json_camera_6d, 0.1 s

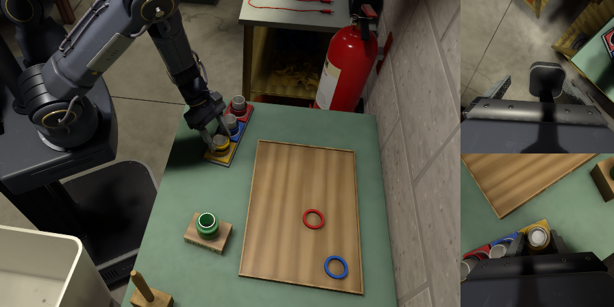R -31 -42 1028, 40 77 50, -63 63 -46, 54. L -224 -462 1128, 0 60 80, 43 72 -54, 110. Base. Camera 870, -1 -60 -80
{"right": {"position": [-0.031, -0.042, 1.028], "rotation": [0.672, 0.133, -0.729, -0.626, 0.627, -0.463], "gripper": 0.054}, "left": {"position": [-0.224, -0.462, 1.128], "rotation": [0.901, -0.350, 0.256, 0.433, 0.722, -0.540], "gripper": 0.110}, "base": [0.000, 0.000, 0.000]}

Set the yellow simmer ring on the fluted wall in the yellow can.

{"right": {"position": [-0.031, -0.038, 1.032], "rotation": [0.671, 0.133, -0.729, -0.626, 0.628, -0.462], "gripper": 0.051}, "left": {"position": [-0.224, -0.462, 1.127], "rotation": [0.901, -0.350, 0.255, 0.433, 0.721, -0.540], "gripper": 0.110}, "base": [0.000, 0.000, 0.000]}
